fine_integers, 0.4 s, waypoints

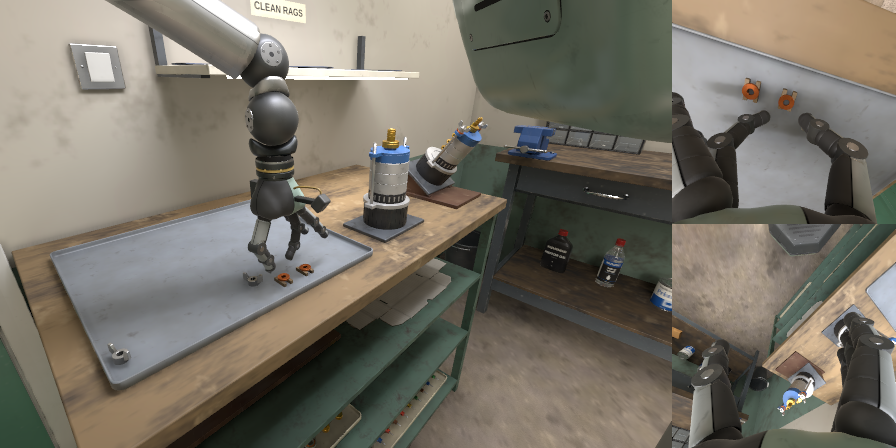R 449 -183 363, 0 0 -100, 0 100 0, 126, tips 0 -75 145, 23 74 147, 0 74 147, -23 74 147. L 365 304 51, 0 0 -100, -83 55 0, 32, tips 0 26 144, 23 -103 129, 0 -24 147, -23 -100 132. Base. Camera -153 219 343, 92 -2 -40, -2 -100 2
44853,-18302,36255,-5,-31403,-12,12610,0,-7530,14509,2303,7363,14674,0,7363,14674,-2303,7363,14674,36506,30419,5106,14849,-27633,-22,3232,0,2625,14446,2303,-10305,12866,0,-2376,14657,-2303,-9995,13155,0,0,0

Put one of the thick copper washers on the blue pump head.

44889,-18329,36241,-5,-31410,-23,12610,0,-7529,14510,2303,7361,14675,0,7360,14675,-2303,7360,14675,36065,29925,2032,14834,-27635,-18,3170,0,2675,14458,2303,-10251,12825,0,-2389,14652,-2303,-10299,12857,2,1,-2
